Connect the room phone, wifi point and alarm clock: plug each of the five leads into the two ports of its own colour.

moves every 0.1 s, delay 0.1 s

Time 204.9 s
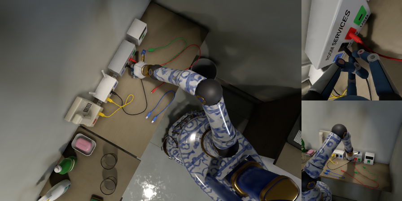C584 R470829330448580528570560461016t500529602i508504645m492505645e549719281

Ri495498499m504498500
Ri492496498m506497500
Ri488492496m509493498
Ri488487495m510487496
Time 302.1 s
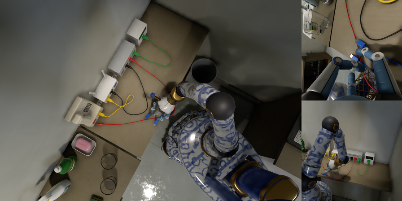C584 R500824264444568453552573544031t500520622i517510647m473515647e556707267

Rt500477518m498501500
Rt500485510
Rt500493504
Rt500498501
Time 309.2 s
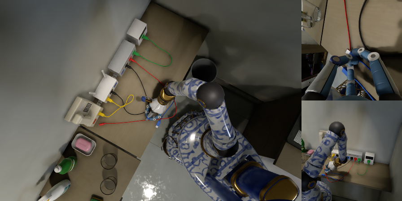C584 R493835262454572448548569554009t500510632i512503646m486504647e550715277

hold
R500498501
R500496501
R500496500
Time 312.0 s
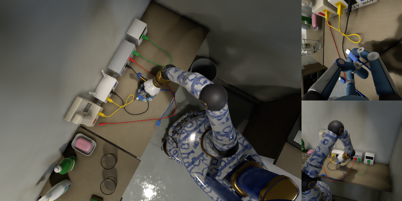C584 R481823291440573467564569534021t500529602i513501646m486502647e552713275

R491498531501530500500
R491500527501530500500
R490502524501530500500
R490504521500530500500
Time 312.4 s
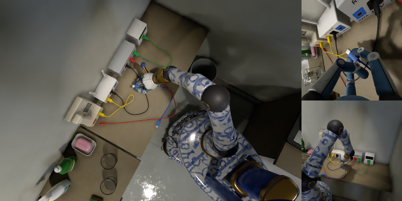C584 R477822306432573494573569504021t500529602i513501646m486502647e554712274

R490505516500530499500
R490507513500529499500
R490508512500526499500
R488510511501519499500e462508475
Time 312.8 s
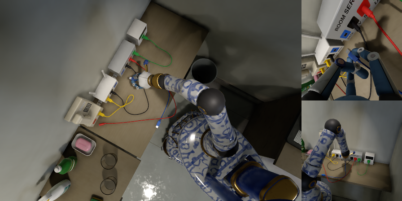C584 R472825314436573523568568472021t500529602i513501646m486502647e548712270

R487511510501511500500e467511482
R491507506501505500500
hold
hold
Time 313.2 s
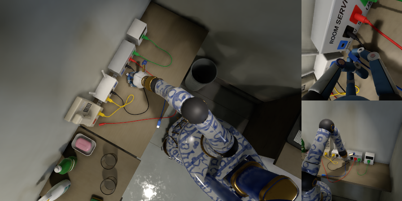C584 R468829319442574535562568460021t500529602i513501646m486502647e536715263

hold
R493501503
R488501506
R488501506
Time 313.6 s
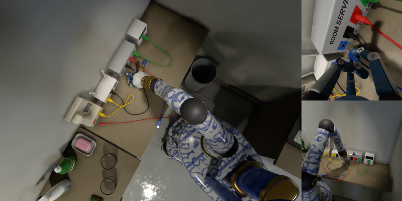C584 R467829319442574535562568460021t500529602i513501646m486502647e535716263

R491500505
R493499504
R494499503
hold
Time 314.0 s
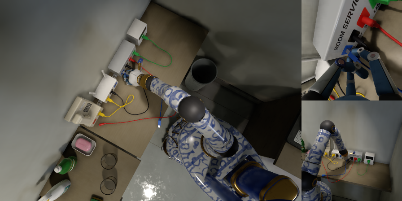C584 R462829322442574535562568460021t500529602i513501646m486502647e533718265

R498499501
hold
hold
R496499503498500501500
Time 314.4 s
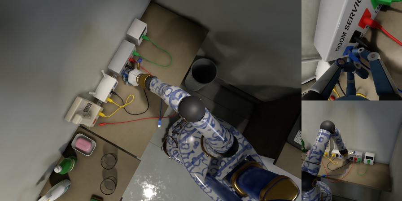C584 R462829322442574535562568460021t500529602i513502646m486503647e533718265

R493498505497500502500
R494499505
R496499503
R496500502500500501500
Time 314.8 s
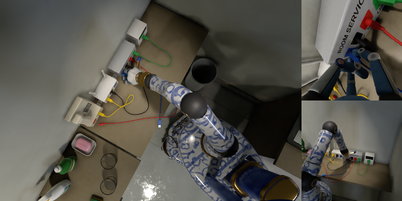C584 R461829323441574533561567458022t500529602i512503646m486505647e535719268

hold
hold
hold
Ri508504500m494503500
Ri510506499m491505500
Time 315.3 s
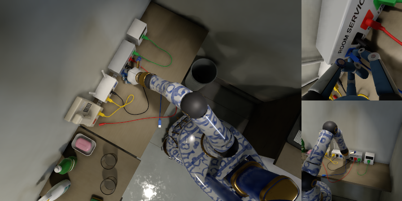C584 R460828323441574533561567458022t500529602i512504646m486506647e536719269

Rm489506500
Rt500500501i509505500m494503500
Ri508503502m502499500
Ri506500504m505497500
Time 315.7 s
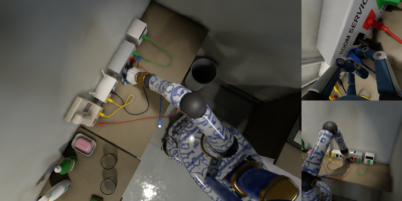C584 R459828323441573533560568458035t500529602i519509645m477511647e535719269

Ri499495503m505497500
Ri493490501
Ri493489500m502499500
Ri491490498
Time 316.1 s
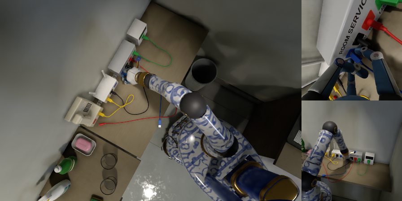C584 R459829323441573534560568458028t500529603i517504648m482508647e535719268

Ri498502499m501500500
Ri501508498
R500500499i505514499
R507501495501498499500i505515498
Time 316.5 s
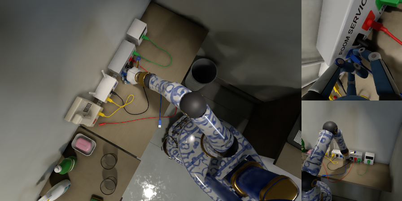C584 R459829323441573533560568458026t500529603i514504647m483508647e535719269

R512502492502496499500i504505500
R514502490503496499500i501497501m500501500
R514502490503496498500i499494501
R508501494
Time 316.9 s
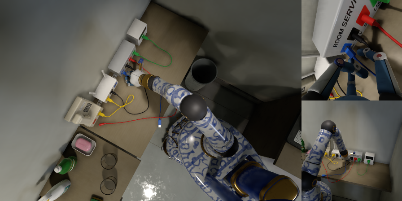C584 R464829320440573533563568463031t500529603i518513646m483508647e535717266

R503501498
hold
hold
Ri491495500m508496499
Ri487493498m513493497
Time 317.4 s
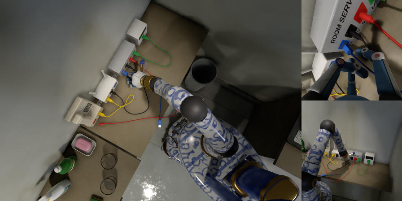C584 R466830319441573533565568465029t500529603i517509646m483509647e535716265

Rm512494497
hold
Ri490495495m510496496
Ri486493492m515494493
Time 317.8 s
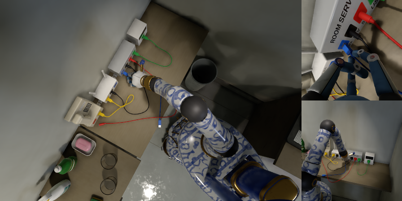C584 R466830319441574533565568465017t500529603i509505647m491504646e535716265

Ri482491489m519493490
Rt500500499i480491488m520493489
Ri478493486m522494486
Ri477495485m524496485
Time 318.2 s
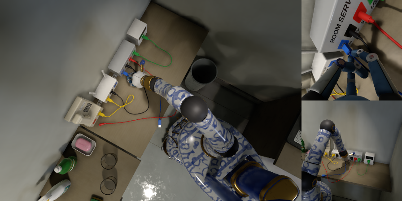C584 R466830318441574533565568465014t500529603i509502646m493501646e535716265

hold
hold
R494499504
R490499506
R490499505i493499498m504500498
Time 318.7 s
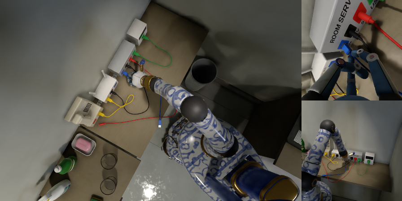C584 R466830319441574533565567465014t500529602i509503646m493503646e535717265

Ri489496496m506497496
Ri484494493m509495494
Ri481492489m513492491
Ri480491487m516490489
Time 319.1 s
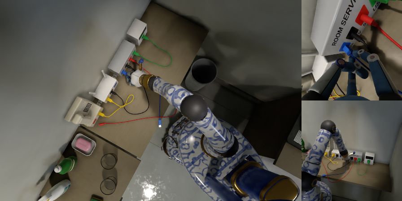C584 R465830320441574533565567465016t500529602i508505647m492505646e535717266

R492498502i479490486m519489487
R489497504
hold
Ri492494496m508495497
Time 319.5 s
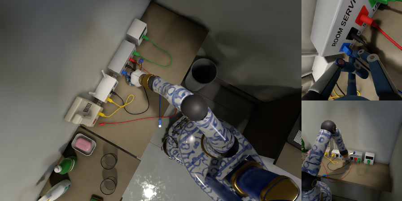C584 R465830320442574533565567464017t500529602i508506647m492506646e535717266

R490498503i489491493m511492495
Ri485487489m514488493
Ri483484486m514486491
Ri494493494m504494496
